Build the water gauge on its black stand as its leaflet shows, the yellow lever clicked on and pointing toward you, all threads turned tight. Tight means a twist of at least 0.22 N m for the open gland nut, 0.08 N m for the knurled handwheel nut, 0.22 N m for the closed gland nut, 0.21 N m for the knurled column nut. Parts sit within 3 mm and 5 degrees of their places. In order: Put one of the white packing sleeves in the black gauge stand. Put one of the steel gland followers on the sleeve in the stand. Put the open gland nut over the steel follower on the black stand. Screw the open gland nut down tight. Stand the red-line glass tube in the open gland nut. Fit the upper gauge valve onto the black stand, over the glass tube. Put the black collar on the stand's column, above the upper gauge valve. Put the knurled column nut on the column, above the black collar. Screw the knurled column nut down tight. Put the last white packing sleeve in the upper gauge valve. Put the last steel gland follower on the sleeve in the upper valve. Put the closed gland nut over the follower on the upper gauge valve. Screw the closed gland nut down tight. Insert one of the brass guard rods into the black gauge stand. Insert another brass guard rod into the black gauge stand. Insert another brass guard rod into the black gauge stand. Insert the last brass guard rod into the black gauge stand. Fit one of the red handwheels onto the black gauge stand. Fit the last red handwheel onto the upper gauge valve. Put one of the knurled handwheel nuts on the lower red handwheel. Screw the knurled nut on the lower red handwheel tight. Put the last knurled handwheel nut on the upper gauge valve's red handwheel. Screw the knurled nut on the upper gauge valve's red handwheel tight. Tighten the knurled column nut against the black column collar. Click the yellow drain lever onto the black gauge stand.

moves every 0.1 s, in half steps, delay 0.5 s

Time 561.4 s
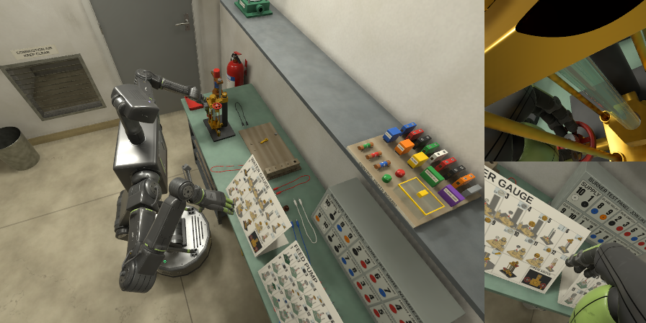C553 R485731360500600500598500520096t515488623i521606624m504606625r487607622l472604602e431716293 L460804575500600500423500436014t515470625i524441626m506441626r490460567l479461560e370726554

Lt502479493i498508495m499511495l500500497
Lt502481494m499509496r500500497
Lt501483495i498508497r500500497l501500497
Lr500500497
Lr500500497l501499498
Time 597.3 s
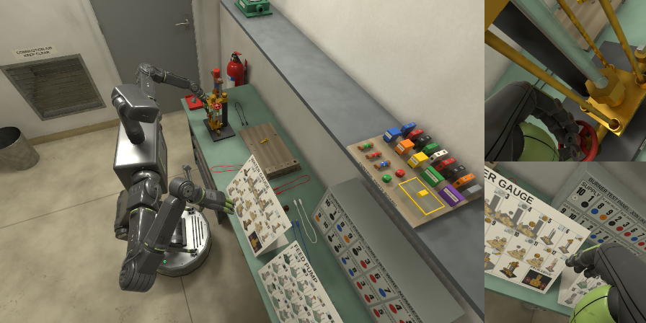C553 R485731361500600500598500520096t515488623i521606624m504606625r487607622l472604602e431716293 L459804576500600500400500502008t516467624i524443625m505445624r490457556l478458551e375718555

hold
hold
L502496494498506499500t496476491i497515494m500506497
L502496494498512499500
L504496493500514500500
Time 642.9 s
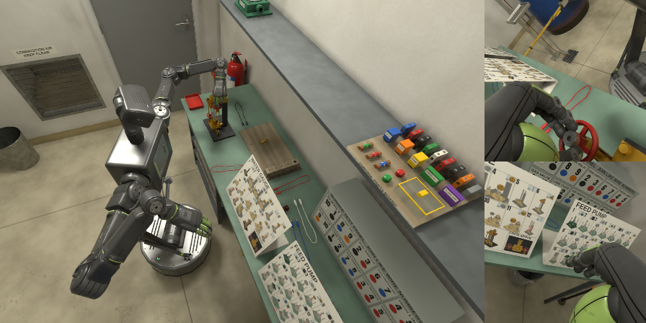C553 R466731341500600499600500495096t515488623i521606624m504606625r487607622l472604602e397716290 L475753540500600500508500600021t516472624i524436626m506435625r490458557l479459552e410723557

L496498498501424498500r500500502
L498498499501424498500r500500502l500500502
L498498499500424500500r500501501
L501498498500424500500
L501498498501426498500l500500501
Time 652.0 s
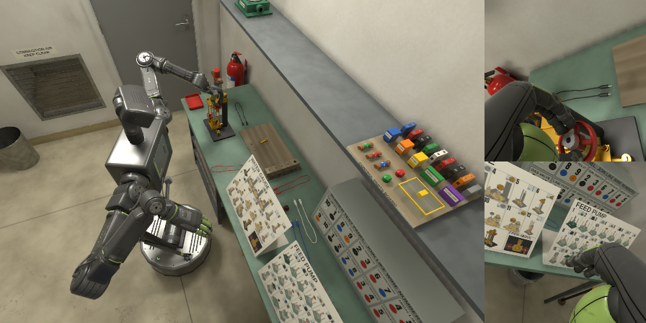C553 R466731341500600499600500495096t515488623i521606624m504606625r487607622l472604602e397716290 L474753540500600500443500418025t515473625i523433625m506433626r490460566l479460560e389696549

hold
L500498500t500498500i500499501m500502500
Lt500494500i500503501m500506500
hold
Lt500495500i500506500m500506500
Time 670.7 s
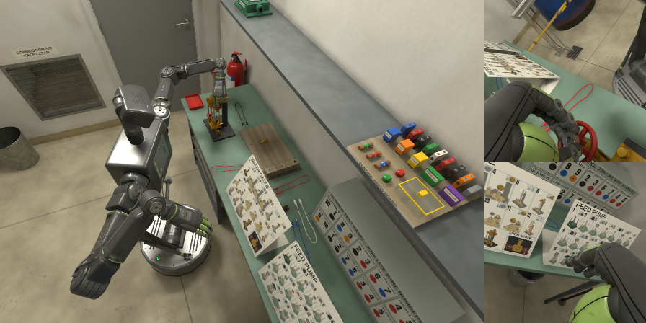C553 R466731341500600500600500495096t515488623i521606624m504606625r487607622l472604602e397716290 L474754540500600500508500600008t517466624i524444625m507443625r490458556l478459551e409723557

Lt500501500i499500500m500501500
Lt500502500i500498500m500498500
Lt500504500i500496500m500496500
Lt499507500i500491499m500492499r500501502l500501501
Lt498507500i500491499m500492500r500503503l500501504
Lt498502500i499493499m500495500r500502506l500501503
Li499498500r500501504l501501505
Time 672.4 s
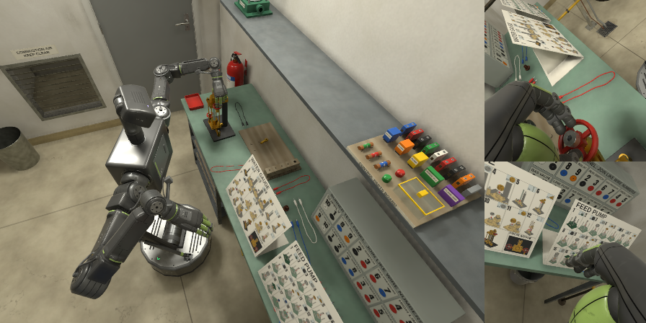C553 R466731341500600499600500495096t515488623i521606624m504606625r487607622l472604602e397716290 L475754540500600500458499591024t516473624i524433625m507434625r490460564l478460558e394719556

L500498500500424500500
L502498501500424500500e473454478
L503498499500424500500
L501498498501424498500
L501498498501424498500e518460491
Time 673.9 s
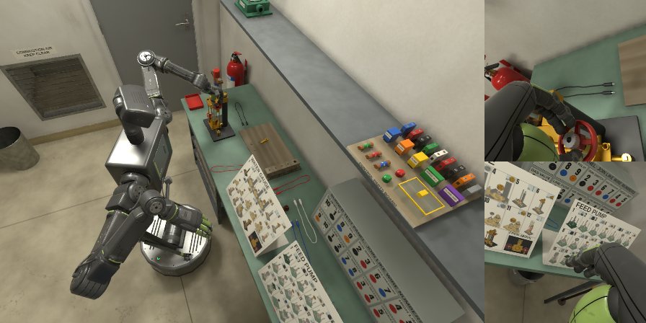C553 R466731341500600499600500495096t515488623i521606624m504606625r487607622l472604602e397716290 L474754540500600500448500415024t516473624i524433625m507434625r490460566l479461560e393695550

hold
Lt499497500i500504500m500504500
hold
Lm500504500
Lt500497500i500504500m500504500
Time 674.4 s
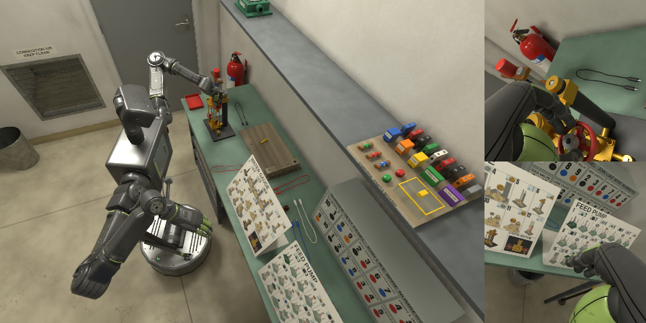C553 R466731341500600500600500495096t515488623i521606624m504606625r487607622l472604602e397716290 L475754540500600500466500406024t516473624i524433625m507434625r490460566l479461560e398697551

Lm500504500
Lt500497500i500504500m500504500
Lt500502500i500504500m500504500
Li500504500m499500500
Li500504500m500499500
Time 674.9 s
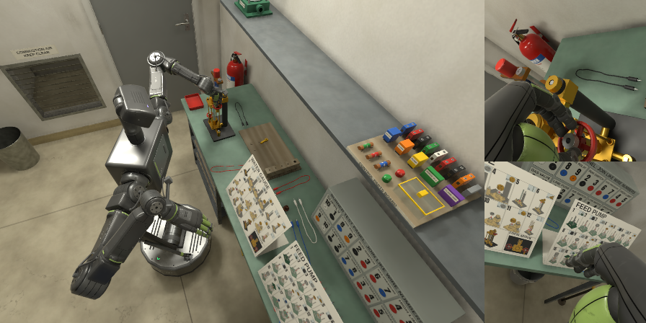C553 R466731341500600500600500495096t515488623i521606624m504606625r487607622l472604602e397716290 L475754540500600500465500406018t515470624i524437625m507438625r490460566l479461560e398697551

Li500504500m500499500
Lt500499500i500501500
Lt501490498i499503498m500505498r500500499l500500499
Lt502481495i498508497m499509496r500500497l501500497
Li498508497
Li498508497m499508497r500500497
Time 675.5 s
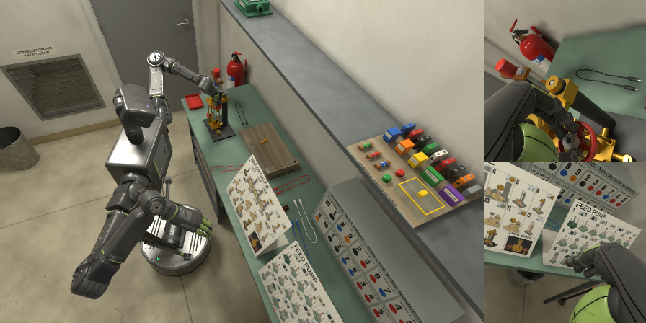C553 R466731341500600500600500495096t515488623i521606624m504606625r487607622l472604602e397716290 L475754540500600500465500406014t515471624i524444626m506440625r490460566l479461560e398697551

Li498509497r500500497l501500497
hold
Lr500500497
Lt502484495r499500497l500500498
L500500500500506500500
L500500500498544499500
L498500499498584499500r500499498l500499498
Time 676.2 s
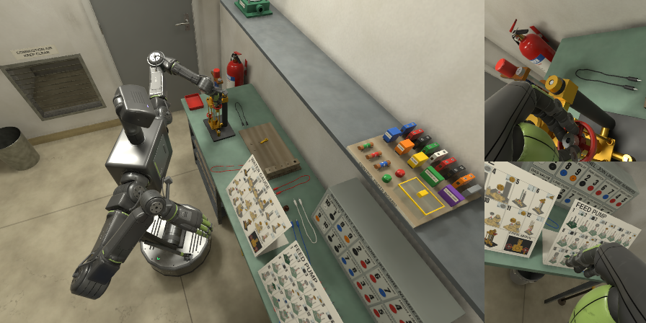C553 R466731341500600500600500495096t515488623i521606624m504606625r487607622l472604602e397716290 L475754540500600500465500406009t515468624i524444625m506443625r491460561l479461556e398697551

L497500501498596499500t501482494
L497500501500592500500t500480493i498509496m500508496
L499500502500588500500t500478492i497511495m500509496r500498499l500499499
L501500503498584499500t499478491i497513494m500510495e465536498
L501500503498580499500e485556512
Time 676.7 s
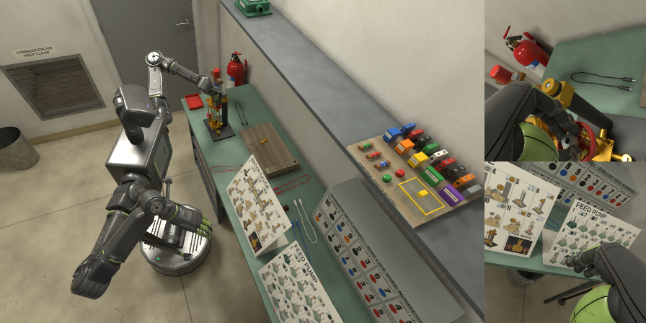C553 R467731341500600500600500495096t515488623i521606624m504606625r487607622l472604602e397716290 L475754540500600500445499416009t516468624i524445625m505444625r490461558l479461553e387695548

L501502503499582502500r499498499l500499499
L501502503499586502500
L502502501497592501500
L502502501497600501500
L502500501499606502500
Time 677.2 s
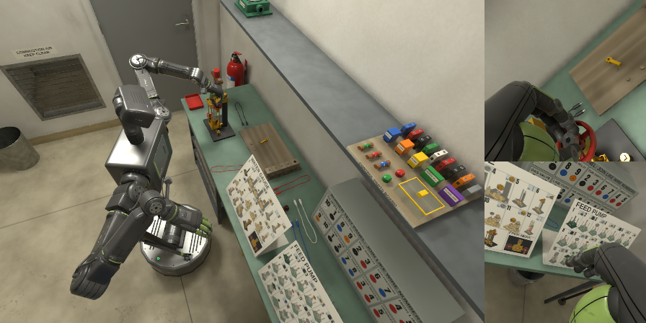C553 R466731341500600500600500495096t515488623i521606624m504606625r487607622l472604602e397716290 L474754540500600500401500485008t517467624i524445625m506443625r490458556l478459551e375703546

L502500501500610500500
L502500501500610500500
L504500502499610502500t498479492
L504500500498594504500
L503500499499552502500
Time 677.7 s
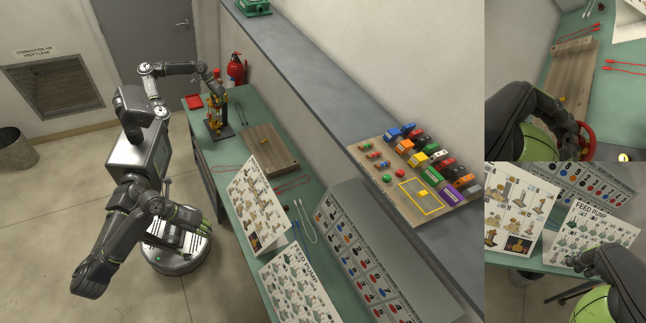C553 R466731341500600500600500495096t515488623i521606624m504606625r487607622l472604602e397716290 L474754540500600500424500565007t517466623i525445625m506443625r490457555l478458550e387716554

hold
hold
Lt497479492i496512495
Lt498487496i498507497m500507497
Lt500498500i500501500m500501500
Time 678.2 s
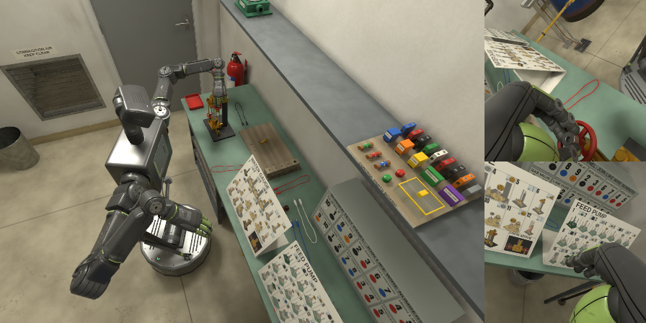C553 R466731341500600500600500495096t515488623i521606624m504606625r487607622l472604602e397716290 L474754540501600500506500600007t517466623i525445625m506443625r490457555l478458550e409722557

Lt501502500i501499500m500498500
Lt500503500i500496500m500496500
Lt499506500i501491500m500492500r500501501l500501501
Lt498507500i499490499m500492500r500501502l501503503
Lt499503500m500495500r500502506l500501504
Li498497500r500501504l501501503
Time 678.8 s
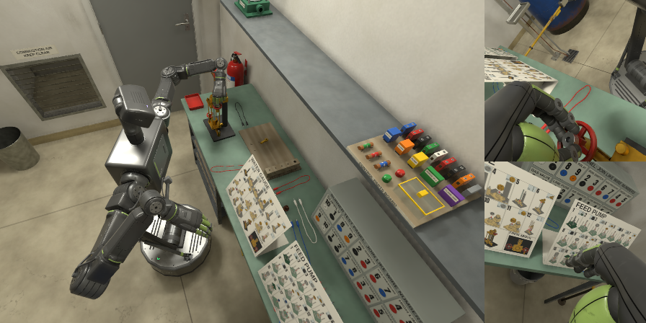C553 R466731341500600500600500495096t515488623i521606624m504606625r487607622l472604602e397716290 L474754540501600500509500600010t517468624i525443625m506442625r490457555l478458550e409722557

L498498499502488501500t499499501i499500501r500502507l501500506
L498498499502460501500r500501505
L498498499500434500500r500501505
L496498498500426500500l500500502e429488494
L496498498500424500500
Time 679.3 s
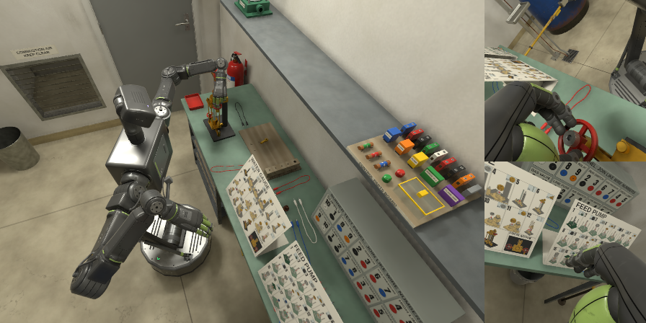C553 R467731341500600500600500495096t515488623i521606624m504606625r487607622l472604602e397716290 L475754540500600500508500600025t516474624i524433625m506434625r490459560l478460554e409722557

L498498499501424498500
L500498500501424498500
L501498498500424500500
L501498498500424500500
L500498500500424500500
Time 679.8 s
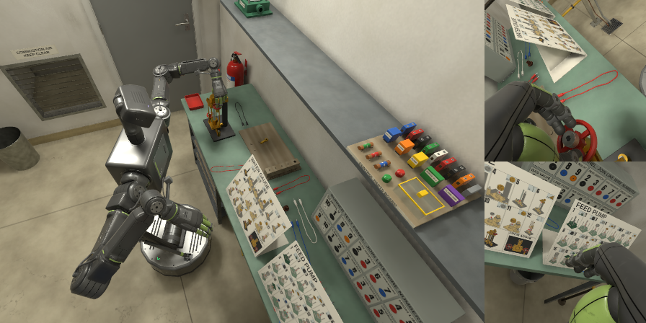C553 R466731341500600499600500495096t515488623i521606624m504606625r487607622l472604602e397716290 L475754540500600500454500589024t515473625i524434625m506434625r490460566l478461559e394719556

L500498500501424498500
L501498498501424498500
L501498498500424500500e486450479
L501498498500424500500
L503498499500424500500
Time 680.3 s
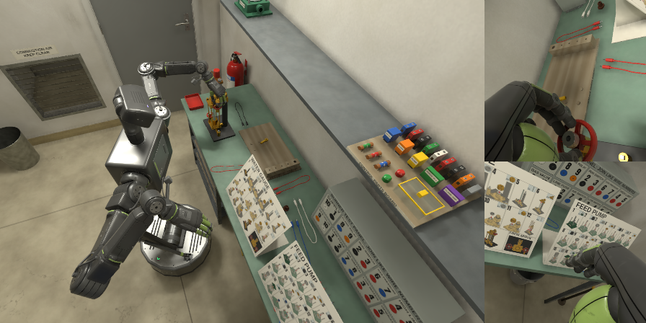C553 R466731341500600499600500495096t515488623i521606624m504606625r487607622l472604602e397716290 L474754540499600500407499536024t515472625i524434625m506434625r490460566l478461560e379711550

L502498501500424500500e527468500
L502498501501422498500
L503498499501422498500
L503498499500424500500
L503498499500424500500
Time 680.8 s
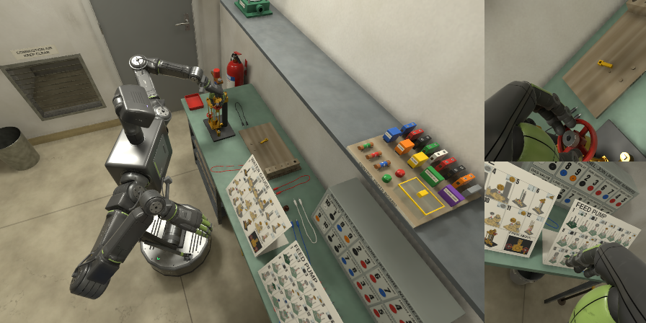C553 R466731341500600499600500495096t515488623i521606624m504606625r487607622l472604602e397716290 L474754540499600500406499467023t515472625i524434625m506434625r490460566l478461560e376697545

L502500501500436500500
L500500500500464500500
hold
hold
hold
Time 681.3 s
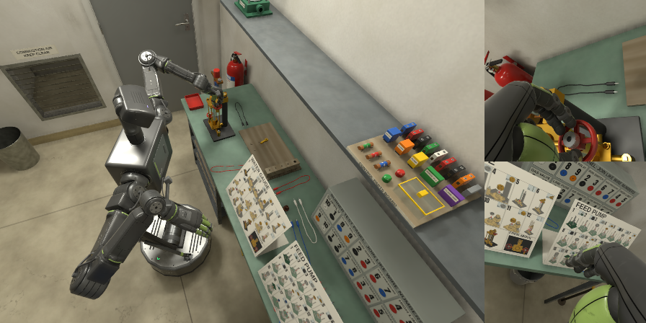C553 R466731341500600500600500495096t515488623i521606624m504606625r487607622l472604602e397716290 L475754540500600500451500413024t515472625i524434625m506434625r490460566l478461560e393695549

hold
Lt500494500i500505500m501504501
hold
Lt500494500i500506500m500505500
Lt500499500i500506500m500506500
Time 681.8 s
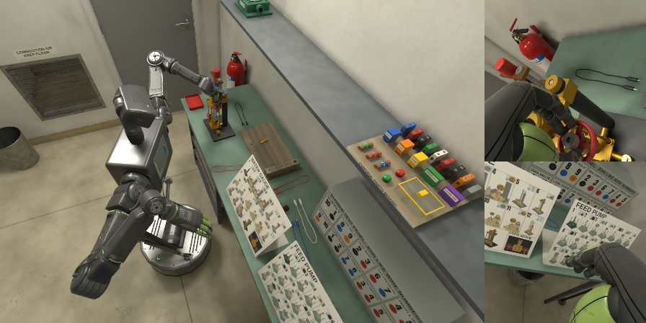C553 R466731341500600500600500495096t515488623i521606624m504606625r487607622l472604602e397716290 L474754540500600500466500406024t515472625i524434625m506434625r490460566l478461560e398696551

Li500506500m500506500
Li500506500m500505500
Lt501493498i499502499m500502499
Lt502482494i498506497m499505496r500499498l501500498
Lt503473490i498509495m499509494r500500497
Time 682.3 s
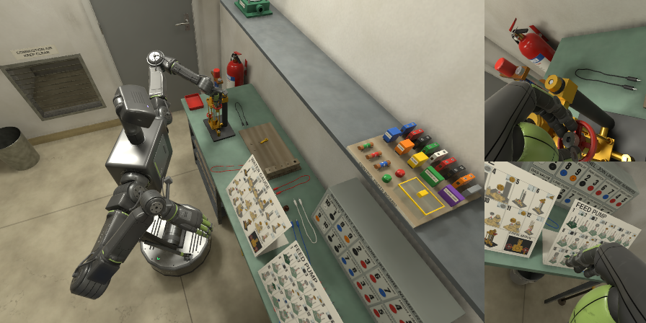C553 R466731341500600500600500495096t515488623i521606624m504606625r487607622l472604602e397716290 L475754540500600500466500406014t515468625i524440626m506439625r490460566l478461560e397696551

Lt503472489i498512495m499511494l501500497
Lr500500497
Lr500500497l501500497
Li497513495
Lr500500497l500500498
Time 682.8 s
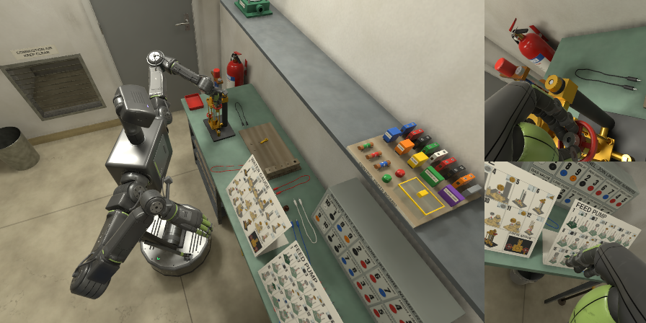C553 R466731341500600500600500495096t515488623i521606624m504606625r487607622l472604602e397716290 L474754540500600500466500406009t514466624i524442625m506442625r490460565l479461558e397696551

Ll500500498
L501498503500516500500
L501498503500558500500r500499497l500499498
L501498503500592500500
L499498502498596499500
L499500502498592499500m500509496r500499499l500499499
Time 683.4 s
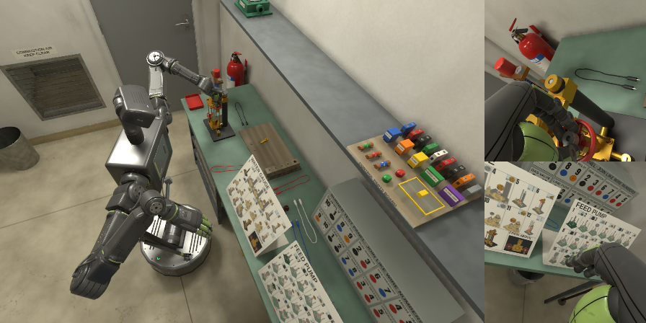C553 R466731341500600500600500495096t515488623i521606624m504606625r487607622l472604602e397716290 L474754540500600500466500406008t514466624i524442625m506443624r490460560l479461554e397696551

L502500501500586500500
L502500501500580500500e471540504
L502500501498580499500r500499499l500499499e489562517
L502500501498584499500
L502500501498588499500
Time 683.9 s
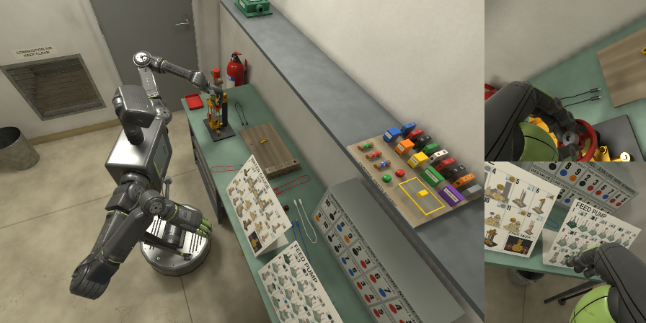C553 R466731341500600500600500495096t515488623i521606624m504606625r487607622l472604602e397716290 L474754540499600500412499453008t514465624i524442625m506443624r490459557l478459552e379696545

L503500499500594500500
L501500498500602500500
L501500498500606500500
L501500498500610500500
L503498499500610500500
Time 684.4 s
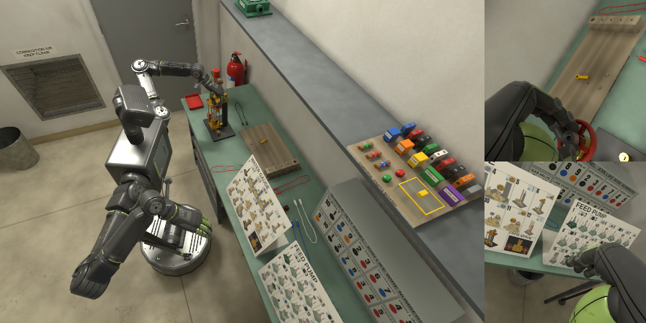C553 R466731341500600500600500495096t515488623i521606624m504606625r487607622l472604602e397716290 L474754540500600500404500527008t515465624i524442625m506443625r490458556l478458551e377710549

L502498496500610500500
L502500496500586500500
L501498498502540501500
hold
L496498498502500501500t503475490i497515494r499499500
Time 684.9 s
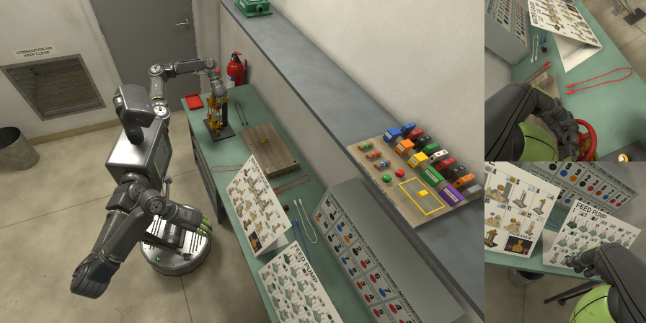C553 R466731341500600500600500495096t515488623i521606624m504606625r487607622l472604602e397716290 L474754540500600500470500595008t515465624i524442625m506443625r490458556l478458551e399720557

hold
hold
Lt502486495i497508497m500505497
Lt500499500i499501500m500501500r501500500
Lt500502500i500498500m500498500
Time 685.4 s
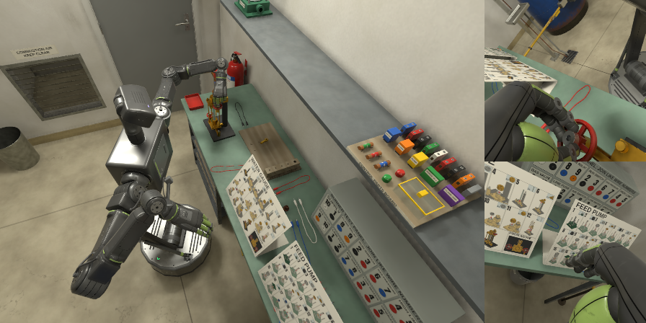C553 R467731341500600500600500495096t515488623i521606624m504606625r487607622l472604602e397716290 L475754540500600500509500600008t515465624i524442625m506443625r490458556l478458551e410723557

Lt500504500i500496500m500496500
Lt500506500i500492500m500492500r500501502l500501501
Lt500506499i499492499m500492500r500503503l500502504
Lt500504500i499496500r499502506l501503504
Lm500499500r499500505l501502505
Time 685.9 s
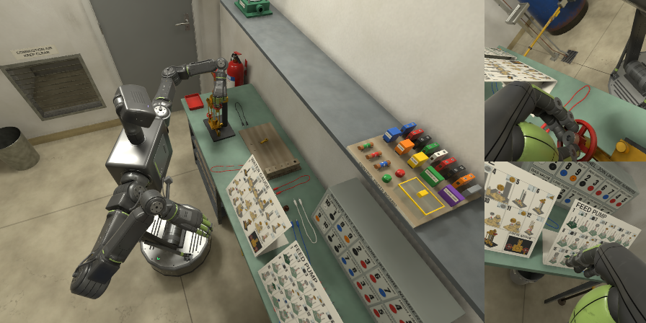C553 R466731341500600500600500495096t515488623i521606624m504606625r487607622l472604602e397716290 L475754540500600500509500600011t514467625i525441626m506442625r490457556l478458551e410723557

L498498499500486500500t501500500r500500503l501500503
L498500499500456500500r500500502l500500503
L498500499500432500500r500500502l500500503
L498498499501424498500r500500502l500500502e428486493
L498498499501424498500r500500502l501500502
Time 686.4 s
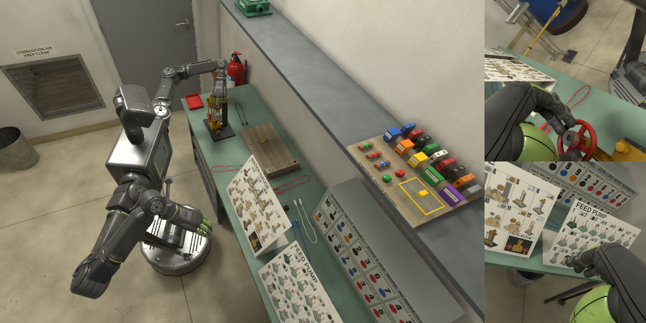C553 R466731341500600499600500495096t515488623i521606624m504606625r487607622l472604602e397716290 L475754540500600500509500600025t514473624i524433625m506433625r490460561l478461555e410723557

L498498499500424500500r500500502
L498498499500424500500
L501498498502424501500
L501498498502424501500t500500501
L500498500501424498500
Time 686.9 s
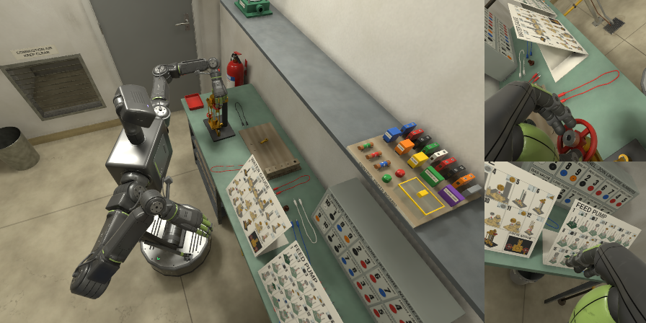C553 R466731341500600499600500495096t515488623i521606624m504606625r487607622l472604602e397716290 L475754540500600500452500588024t515473624i524434626m506434625r490459565l478461559e394719556

L500498500501424498500
L501498498500424500500e473454478
L501498498500424500500
L501498498501424498500
L501498498501424498500e516458490
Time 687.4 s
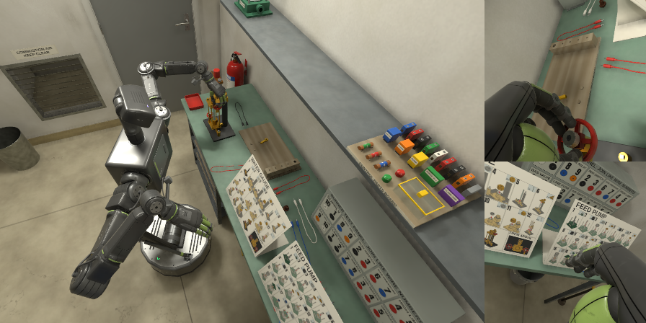C553 R466731341500600499600500495096t515488623i521606624m504606625r487607622l472604602e397716290 L475754540500600500406499535024t515473625i524434626m506434625r490459566l479461560e378711550

L502498501500422500500
L504498502500422500500
L503498499501424498500
L503498499501424498500
L503498499500424500500
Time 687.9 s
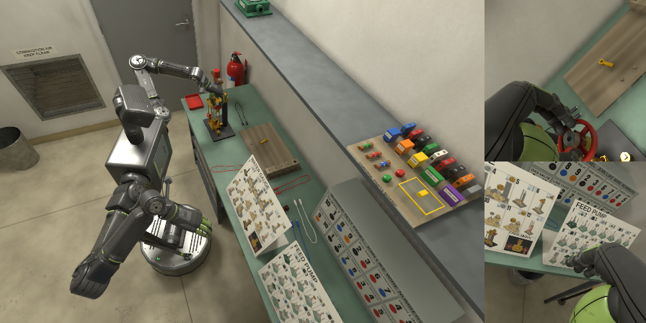C553 R466731341500600499600500495096t515488623i521606624m504606625r487607622l472604602e397716290 L474754540500600501406500465023t515472625i524434626m506434625r490459566l479461560e376697545

L502500501500438500500
L500500500500468500500
hold
hold
L498498499500500500500
